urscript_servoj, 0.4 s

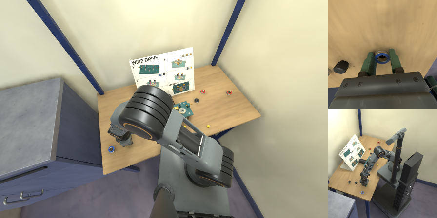R joints -73 40 113 0 27 139, 183 397 15, 0 0 -100, -91 -41 -1, 36. Torso joints 554. Base. Head 5 60. Camera 7 172 716, 50 4 -86, 8 -100 0
servoj([-1.2727, 0.6960, 1.9677, -0.0083, 0.4739, 2.4236])
rq_move(159)
set_torso([0.554])
set_base([0.000, 0.000, 0.0000])
set_head([0.0799, 1.0410])

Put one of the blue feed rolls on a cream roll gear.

servoj([-1.2364, 0.5487, 2.0383, -0.0068, 0.5503, 2.3857])
rq_move(185)
